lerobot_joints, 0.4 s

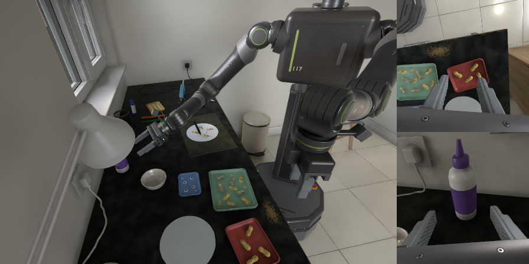R joints 4 41 85 -14 -41 63, 564 -609 93, 72 -57 -39, -62 -78 -1, 82. L joints 75 -9 40 8 -110 -44, 670 -6 246, 0 0 -100, 94 35 0, 44. Torso joints 708. Camera 1056 -58 632, -73 -38 -57, -43 90 -5
{"right_j1.pos": 3.5, "right_j2.pos": 40.8, "right_j3.pos": 85.0, "right_j4.pos": -14.1, "right_j5.pos": -41.4, "right_j6.pos": 62.9, "right_grip.pos": 75, "left_j1.pos": 74.8, "left_j2.pos": -8.9, "left_j3.pos": 40.2, "left_j4.pos": 8.1, "left_j5.pos": -110.4, "left_j6.pos": -44.0, "left_grip.pos": 40, "t1.pos": 708.5}

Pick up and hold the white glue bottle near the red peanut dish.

{"right_j1.pos": 3.4, "right_j2.pos": 41.4, "right_j3.pos": 85.8, "right_j4.pos": -13.3, "right_j5.pos": -42.0, "right_j6.pos": 62.6, "right_grip.pos": 75, "left_j1.pos": 75.3, "left_j2.pos": -8.7, "left_j3.pos": 40.4, "left_j4.pos": 8.4, "left_j5.pos": -111.0, "left_j6.pos": -43.9, "left_grip.pos": 40, "t1.pos": 691.0}
